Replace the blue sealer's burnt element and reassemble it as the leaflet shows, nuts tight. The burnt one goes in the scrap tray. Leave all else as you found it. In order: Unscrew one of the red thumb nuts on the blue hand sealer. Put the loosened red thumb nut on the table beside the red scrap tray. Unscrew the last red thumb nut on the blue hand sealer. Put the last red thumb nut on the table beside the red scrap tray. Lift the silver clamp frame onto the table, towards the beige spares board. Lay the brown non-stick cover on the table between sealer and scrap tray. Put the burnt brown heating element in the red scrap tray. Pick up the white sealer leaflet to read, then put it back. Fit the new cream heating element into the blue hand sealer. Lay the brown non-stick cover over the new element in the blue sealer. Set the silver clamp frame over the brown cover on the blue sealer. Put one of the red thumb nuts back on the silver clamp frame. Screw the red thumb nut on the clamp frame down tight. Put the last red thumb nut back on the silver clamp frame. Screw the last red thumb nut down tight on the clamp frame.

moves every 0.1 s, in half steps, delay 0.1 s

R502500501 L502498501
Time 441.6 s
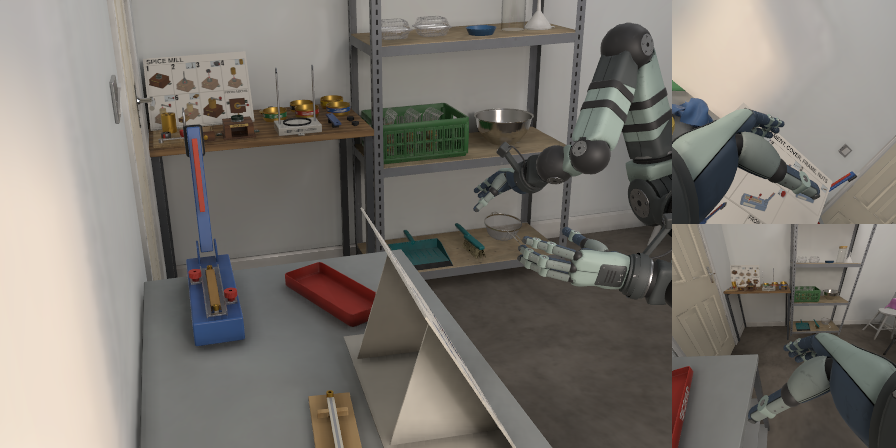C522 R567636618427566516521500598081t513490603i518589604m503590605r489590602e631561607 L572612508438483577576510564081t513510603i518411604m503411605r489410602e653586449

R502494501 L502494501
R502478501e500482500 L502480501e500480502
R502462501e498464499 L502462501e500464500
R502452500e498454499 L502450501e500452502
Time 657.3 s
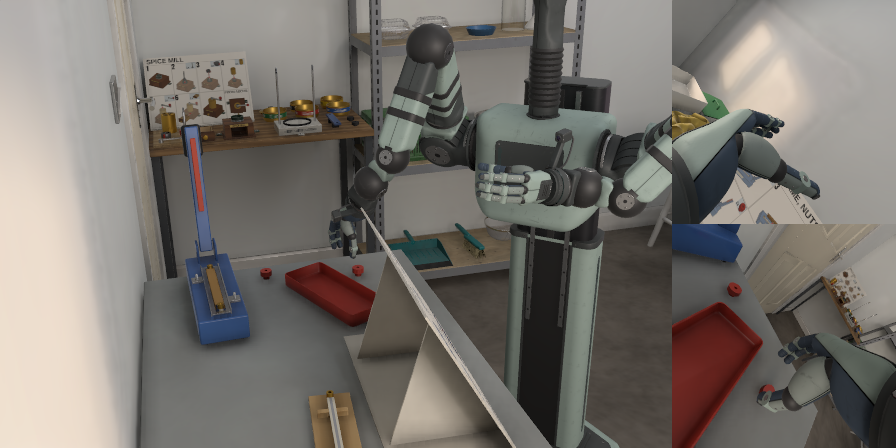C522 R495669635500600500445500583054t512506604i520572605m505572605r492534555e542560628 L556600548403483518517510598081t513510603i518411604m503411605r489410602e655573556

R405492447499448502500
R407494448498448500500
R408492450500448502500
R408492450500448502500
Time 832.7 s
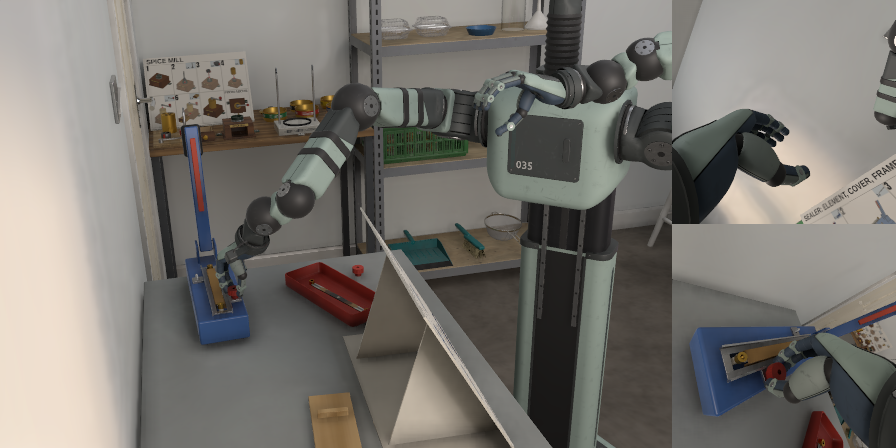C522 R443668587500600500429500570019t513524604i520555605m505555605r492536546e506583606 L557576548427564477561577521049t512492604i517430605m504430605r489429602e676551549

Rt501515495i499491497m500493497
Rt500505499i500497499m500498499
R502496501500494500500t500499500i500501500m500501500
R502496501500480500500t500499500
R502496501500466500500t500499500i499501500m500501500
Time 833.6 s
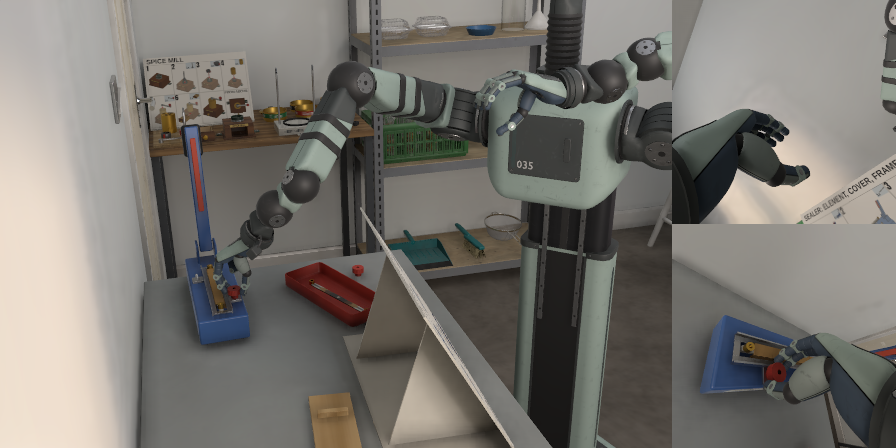C522 R443667587500600501406500533026t513520604i520558605m505559605r492536546e504574613 L558576548427564477560577521049t512492604i517430605m504430605r489429602e676551549

R500498502498406500500i500502500r500499502
R500498502498410499500m500501500r500498505
R502498500498416499500r500498507
R502498500498422500500
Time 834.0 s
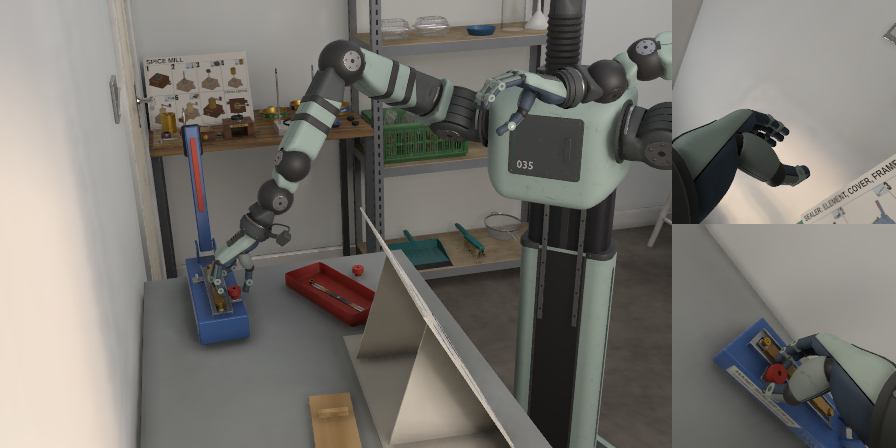C522 R442667587500600500405500468030t513518604i520561605m505561605r492534550e500566628 L558576548427564477560577521049t512492604i517430605m504430605r489429602e676551549

R502500501500422500500r500500504e476514553
R502498501500418500500
R502498501498410500500
R502498500498404500500
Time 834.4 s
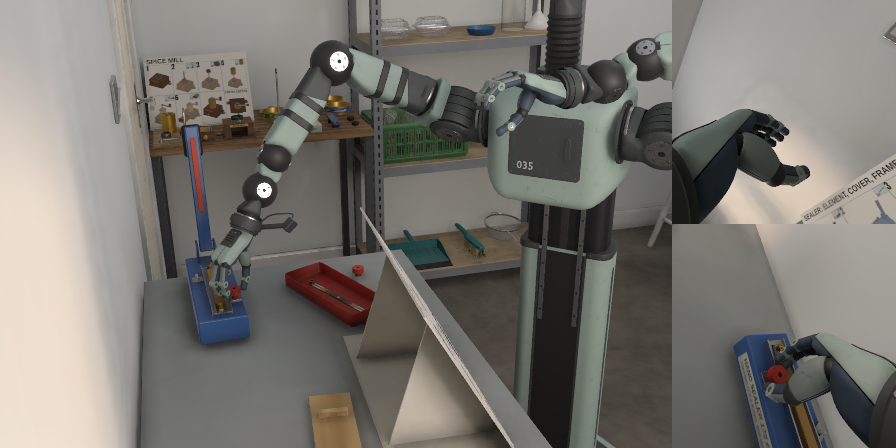C522 R442667587500600500439500420031t513518604i520561605m505561605r492534555e495568639 L557576548427564477561577521049t512492604i517430605m504430605r489429602e676551549

R502500500500404500500
R502498501500406500500
R504498501498412500500
R504498501498426500500
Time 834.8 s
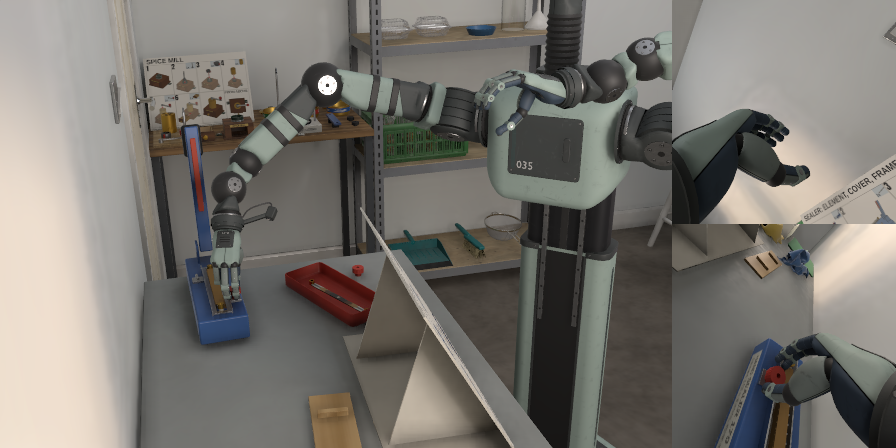C522 R442667587499600500504500400031t513517604i520561605m505561605r492534555e490579642 L557576548427564477561577521049t512492604i517430605m504430605r489429602e676551549

R503498503500456500500
hold
hold
hold
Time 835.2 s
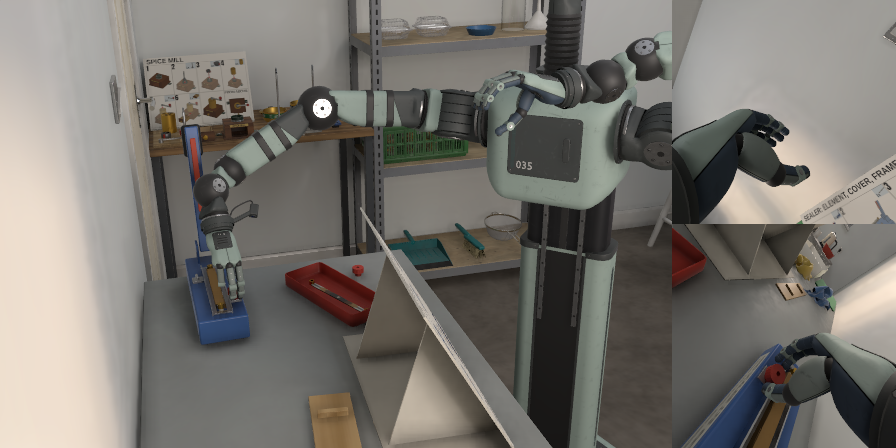C522 R442667587500600500531500405031t513517604i520561605m505561605r492534555e487591642 L557576548427564477561577521049t512492604i517430605m504430605r489429602e676551549

hold
hold
Rt500504500i500496500m500498501
R504498501500502500500t500505500i500495500m500496501
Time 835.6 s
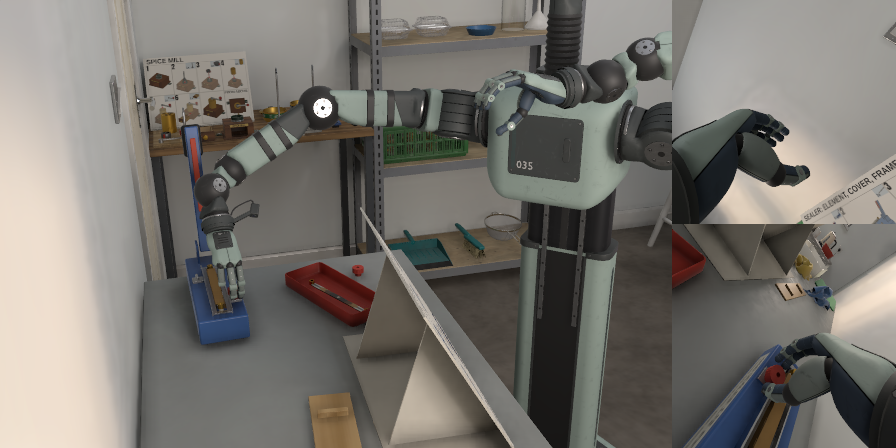C522 R442667587500600500531500405031t513517604i520561605m505561605r492534555e487591642 L557576548427564477561577521049t512492604i517430605m504430605r489429602e676551549

R504496501500504500500t500505500i500495500m500496500
R504496499500506500500t500499500i500496500m500494500
R504498499500518500500t500504499i500499499m500499499
R504498499500534500500t501511497i499497498m500497498r500500499
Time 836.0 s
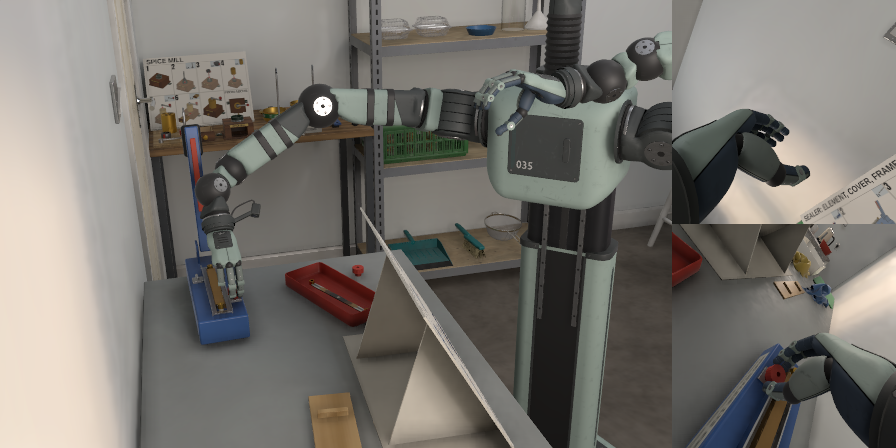C522 R442667587500600500527500404024t513519605i520555605m505556605r492534555e488590642 L557576548427564477561577521049t512492604i517430605m504430605r489429602e676551549

R504496499500558500500t502520495i499493498m500494497r500500497
R504496499500580500500t503523493i499492498m500492497
R506496499500594500500r500500498
R503496497500598500500t504522492i498491497m500492497r500500498
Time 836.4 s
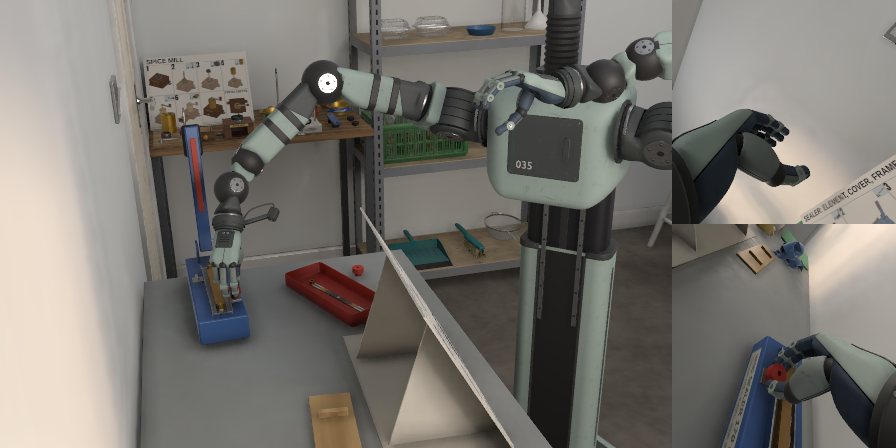C522 R442667588500600500480500402018t511523604i520553604m505554604r492534552e490578642 L557576548427564477561577521049t512492604i517430605m504430605r489429602e676551549

R503496497502596501500t504521493r500500498
R504496499502592501500r500500498e524466470
R504496499500586502500i499490497r500500498
R504496499500580500500
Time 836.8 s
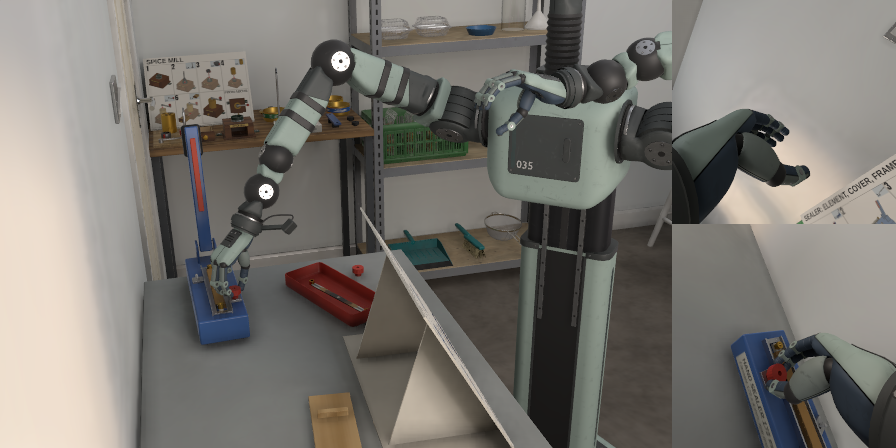C522 R442667588500600500423500436018t511523604i519554604m505554604r492534550e496568637 L557576548427564477561577521049t512492604i517430605m504430605r489429602e676551549

R504496499500580500500t505521493r500501498
R504496499500586502500
R504496499502594501500
R504496499502598501500
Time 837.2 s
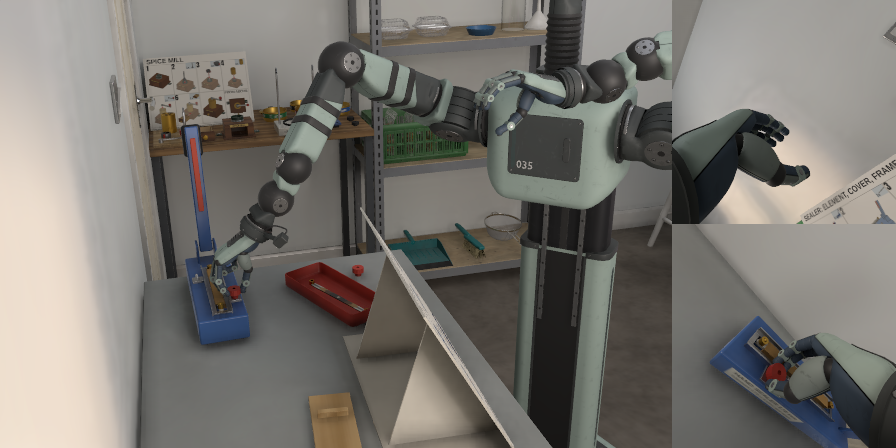C522 R442667588500600500400500491018t512524604i520554605m505554604r492535548e500567627 L557576548427564477561577521049t512492604i517430605m504430605r489429602e676551549

R504496501500592502500r500501499
R504496501500584502500
R504496501500572502500
R504496501500560500500
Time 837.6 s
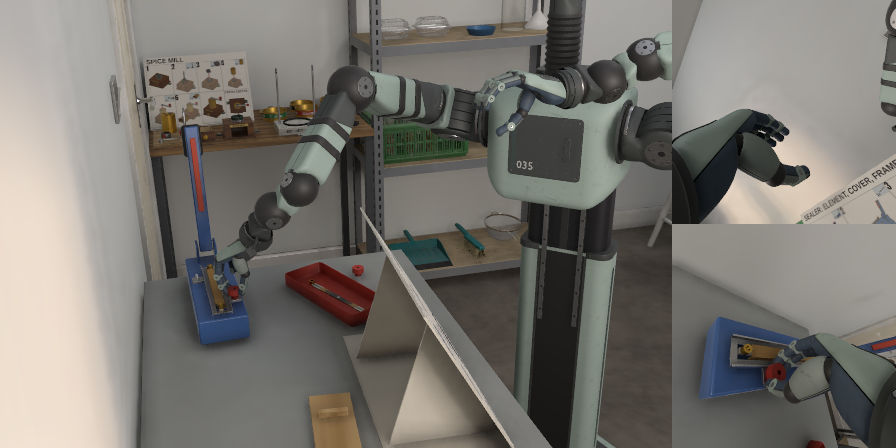C522 R443667588500600500415500553018t512524604i520554605m505554604r492536547e504576612 L557576548427564477561577521049t512492604i517430605m504430605r489429602e676551549

R504496501500536500500
hold
R505496503
hold
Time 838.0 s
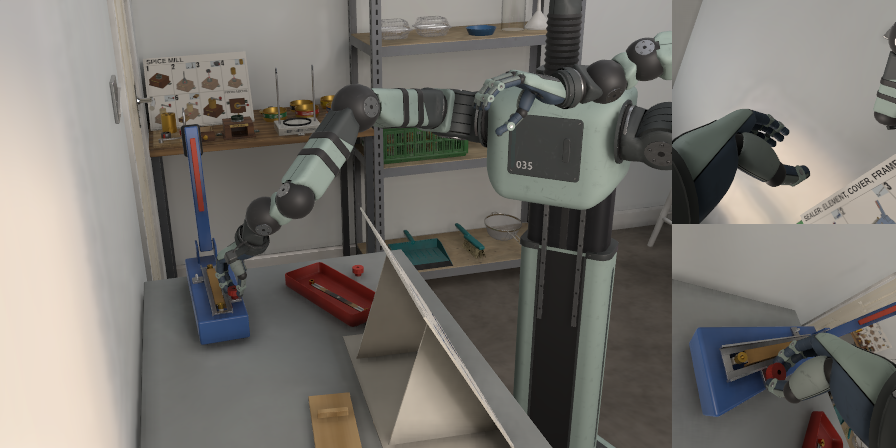C522 R443668587500600500428500570018t512524604i520554605m505554604r492536547e506583606 L557576548427564477561577521049t512492604i517430605m504430605r489429602e676551549

hold
R504496501500498500500t502515495i498491497m500493497
R504496501500494500500t501505499i499497499m500498499
R504496501500482500500t500499500i500501500m500501500
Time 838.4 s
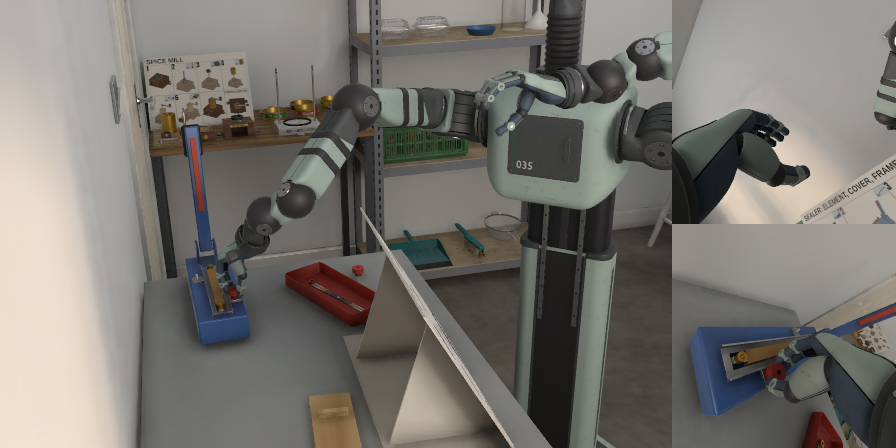C522 R443668587500600500428500569018t513524604i520555605m505555604r492536547e506583606 L557576548427564477561577521049t512492604i517430605m504430605r489429602e676551549

R502498501500468500500
R502498501500450500500t500499500
R502498500498434499500i500500499m500501500
R502498500498420499500t500497500i500502500m500503500
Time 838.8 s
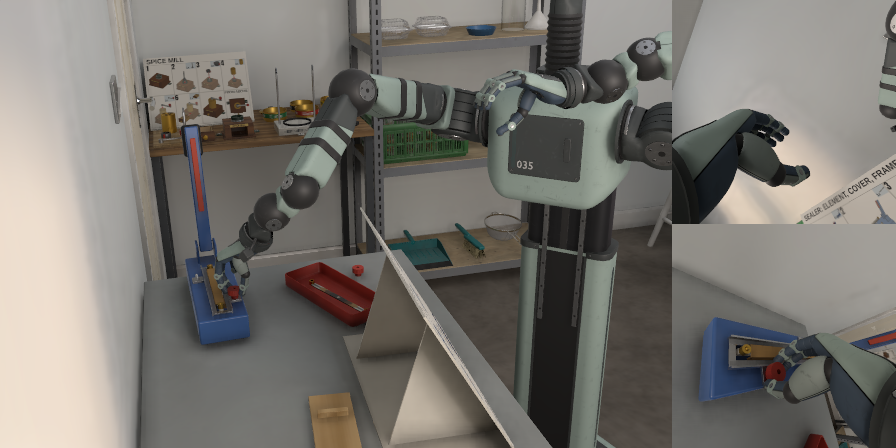C522 R443667588500600501411499546022t513522604i521557605m505556605r492536547e504577611 L558576548427564477560577521049t512492604i517430605m504430605r489429602e676551549

R502498500498410499500t499494500i500505500m500505500r500499502
R502498500500406500500t499496500m500505500r500498505
R500496500498410500500i499502500m500503500r500498505
R500498502498416500500m500500501r500499505
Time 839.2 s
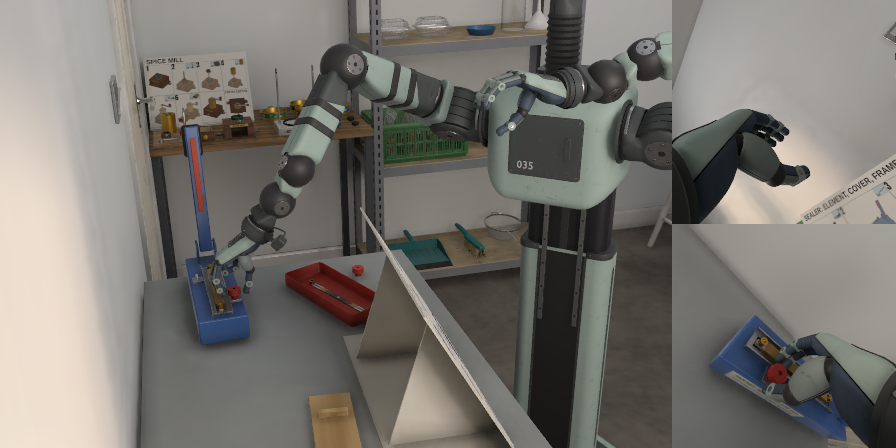C522 R442667587500600501402500483031t513518604i521561605m505562605r492534550e500568624 L558576548427564477560577521049t512492604i517430605m504430605r489429602e676551549

R502498501498422499500r500500504
R502498501500422498500m500499500
R500498500500418500500
R502500501498410500500
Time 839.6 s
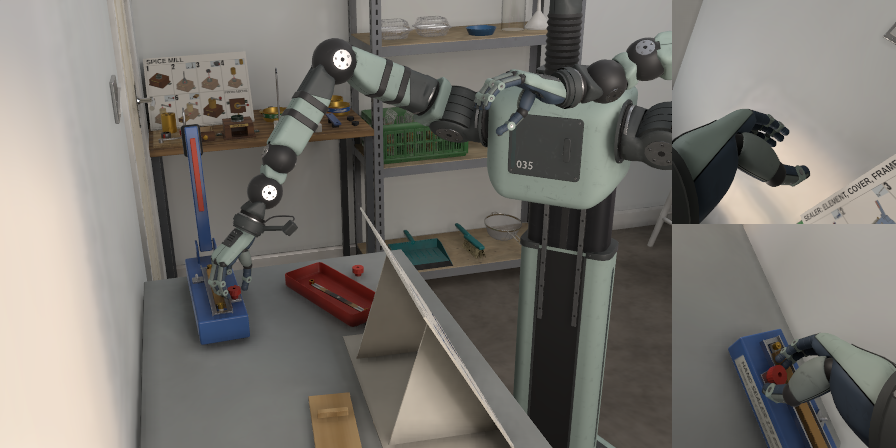C522 R442667587500600500428500431031t512517604i520561605m505561605r492534555e496567637 L557576548427564477561577521049t512492604i517430605m504430605r489429602e676551549

R502500501498404500500
R502498501498404500500
R504498499500406500500
R504498499500412500500
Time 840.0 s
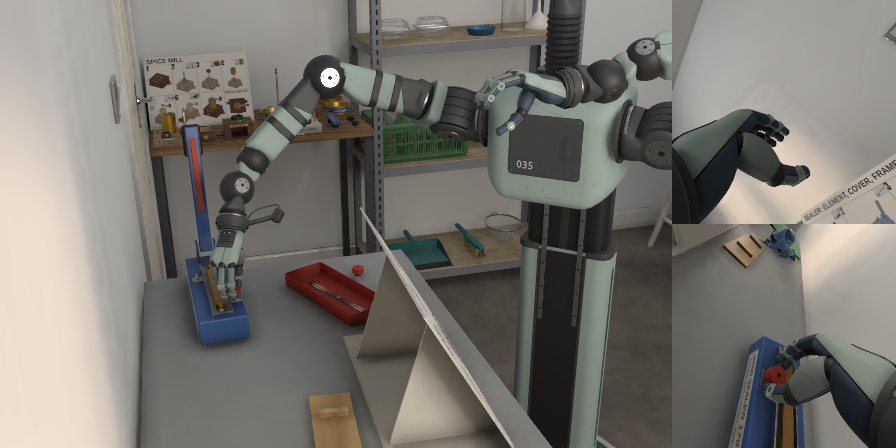C522 R442667587500600500487500401031t512517604i520561605m505561605r492534555e491576642 L557576548427564477561577521049t512492604i517430605m504430605r489429602e676551549

R504498501500426500500
R503496503498456500500
R503496503
hold
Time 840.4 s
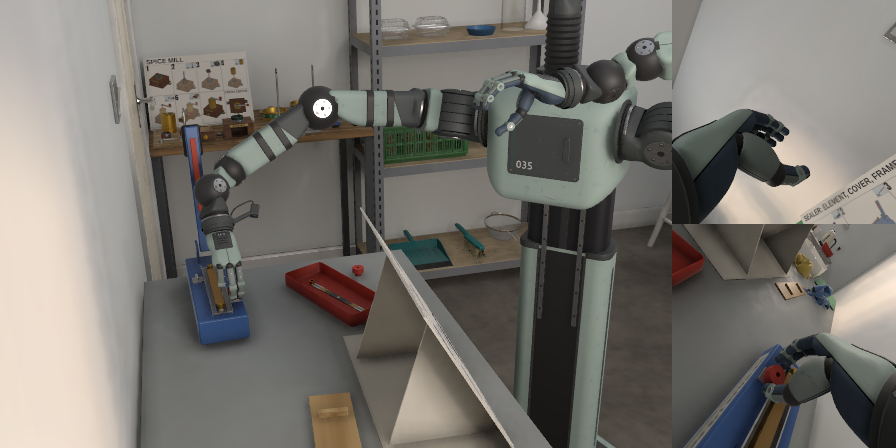C522 R442667587500600500531500405032t512517604i520561605m505561605r492534555e488591641 L557576548427564477561577521049t512492604i517430605m504430605r489429602e676551549

hold
hold
hold
Rt500503500i500497500m500497500
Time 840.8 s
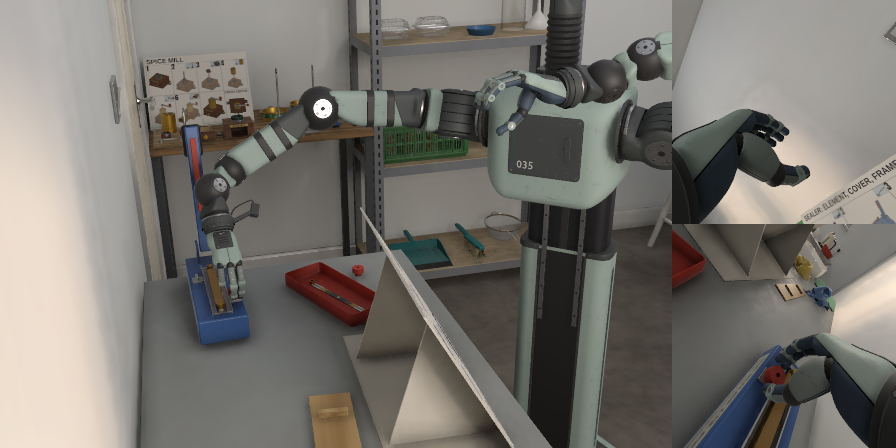C522 R442667587500600500531500405031t512517604i520561605m505561605r492534555e487591642 L558576548427564477560577521049t512492604i517430605m504430605r489429602e676551549

R502498501500502500500t500505500i500496500m500495500
R502498501500504500500i500496500
R504498501500506500500t500499500i500496500m500495500
R504498499500518500500t500501500i500498500m500499500
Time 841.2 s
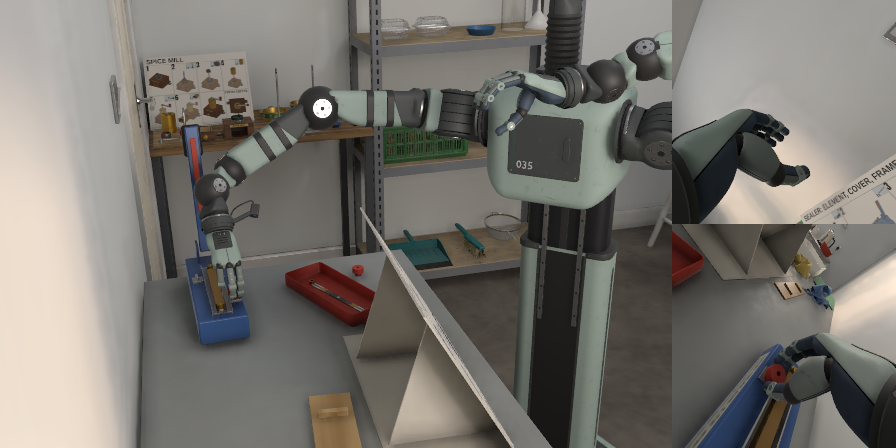C522 R442667588500600500529500404024t512520605i520557605m505556605r492534555e487591642 L557576548427564477561577521049t512492604i517430605m504430605r489429602e676551549

R504498499500534500500t501507499m500499500
R504496499500558500500t501515497i500496499m500496498r500500498
R504496499500580500500t503522493i499492497m500492496
R506496499502594500500t503523492m500492496r500500498e526426496
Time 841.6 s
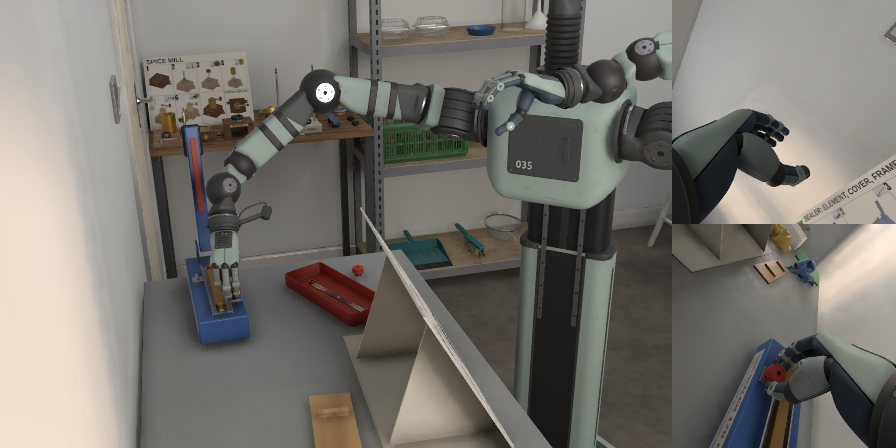C522 R442668588500600500497500400020t511522604i520554605m505554604r492534554e489583641 L557576548427564477561577521049t512492604i517430605m504430605r489429602e676551549

R504494499502598501500t504523493i499491498m500491497r500500498
R503494497500596502500i499491498r500500498
R503494497500592502500t506521493m499490496r500500498
R503496497500586500500i498491497r500500498
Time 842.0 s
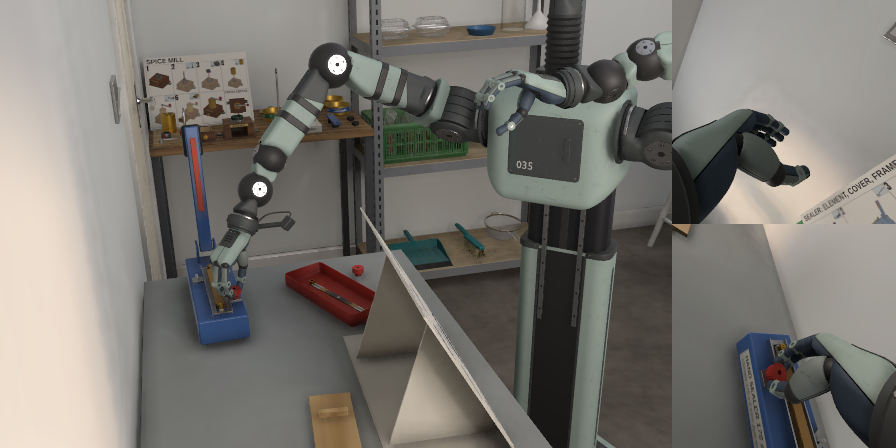C522 R442667588500600500434500425018t510523604i520554605m506554605r492534552e494569639 L557576548427564477561577521049t512492604i517430605m504430605r489429602e676551549

R503496497500580500500
R504496499500580502500t505520493i498492497m500491496r500500498
R504496499500586502500
R504496499502592500500t505521493i499490497r500501498
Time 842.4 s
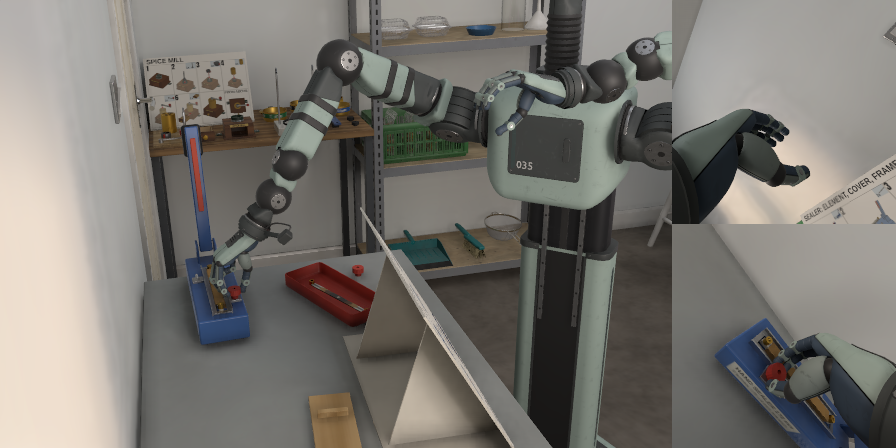C522 R442667588500600500403500475018t511524604i520555605m505554604r492534549e499566630 L557576548427564477561577521049t512492604i517430605m504430605r489429602e676551549

R504496499502598500500
R504496499500594502500
R504496499501584504500
R502496501500572502500t503521493r499501499
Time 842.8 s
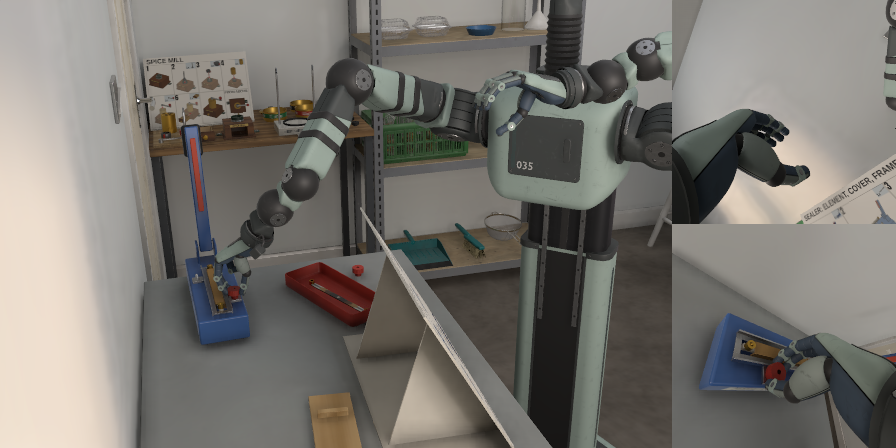C522 R443668588500600500409500541018t512524604i520555605m505554604r492535548e503573615 L557576548427564477561577521049t512492604i517430605m504430605r489429602e676551549

R502496501500560500500
R502496501500536500500
Rt503518494i498491497m500492497
Rt503514496i498493498m500494498
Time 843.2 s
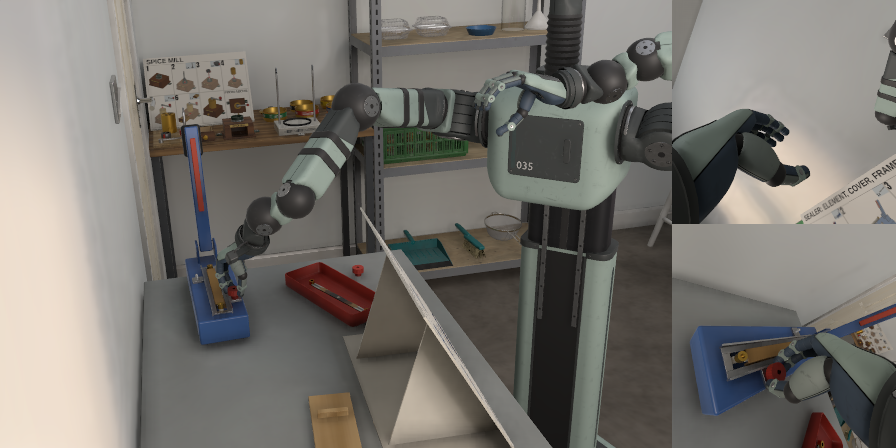C522 R443668588500600500428500569018t511524604i520554605m505554604r491536547e506583606 L557576547427564477561577521049t512492604i517430605m504430605r489429602e676551549

hold
hold
R504496501500502500500
R504496501500500500500t502507498i499496499m500497499
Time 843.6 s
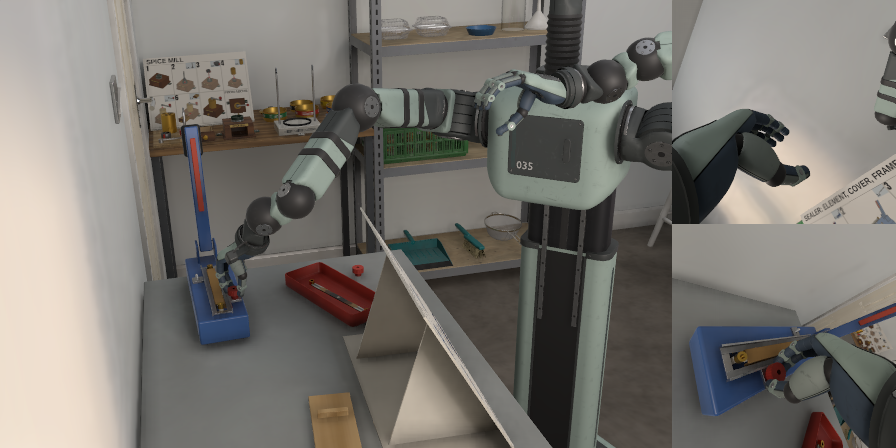C522 R443668588500600500428500569019t512523604i520555605m505554605r491536547e506583606 L557576548427564477561577521049t512492604i517430605m504430605r489429602e676551549

R502496501500498500500t500499500i500499500m500499500
R502496501498488500500i500501500m500501500
R502498501498474500500
R502498501500458500500t500499500i500501500m500501500
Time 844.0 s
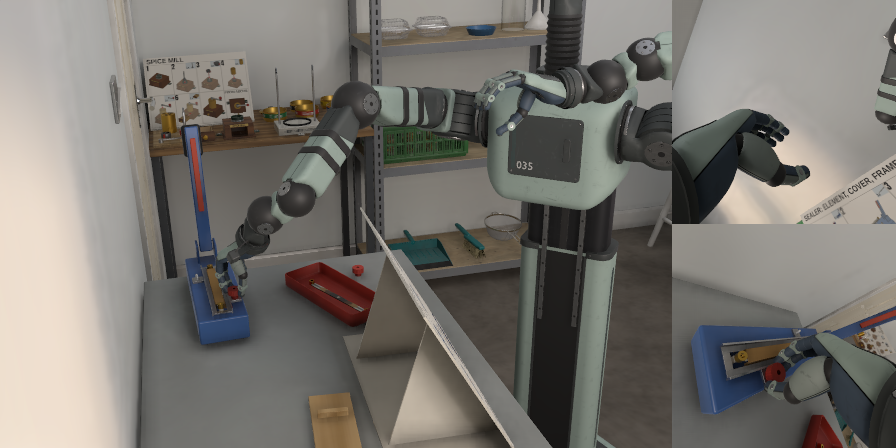C522 R443668588500600500424500565022t512521604i520556605m505556605r491536547e506582607 L557576548427564477561577521049t512492604i517430605m504430605r489429602e676551549

R502498500500442500500i500501500m500501500
R502498500500428498500t500495500i500505500m500505500
R500498502500414498500i500505500m500506500r500499504
R500498502498408499500t501497500i500503500r501498505
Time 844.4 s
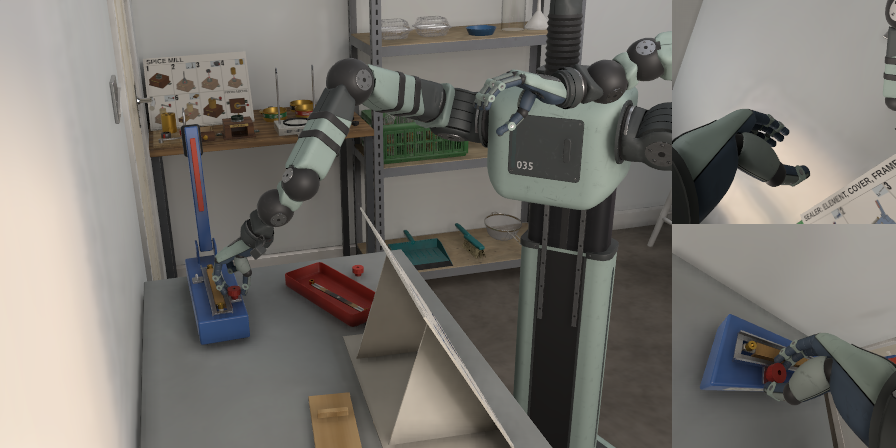C522 R443667587500600501403500525028t512519604i520560605m505559605r491536547e503573615 L558576548427564477560577521049t512492604i517430605m504430605r489429602e676551549

R502498501498408500500m500501500r501498506
R502498501498412500500t501500500r500499504
R502498501498420500500r500500503
R502498500498422499500r500500502
